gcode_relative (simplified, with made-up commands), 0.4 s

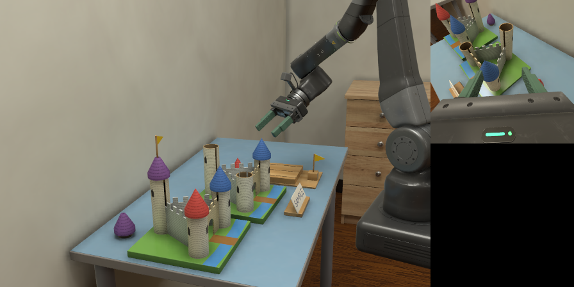R 484 4 188, 39 74 -55, 88 -47 0, 74. Base. Camera -134 1216 566, 53 -79 -30, -84 -55 -3

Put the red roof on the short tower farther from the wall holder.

G91 G1 X70.2 Y-51.6 Z-44.3 A-1.3 B0.8 C6.0 S84.2
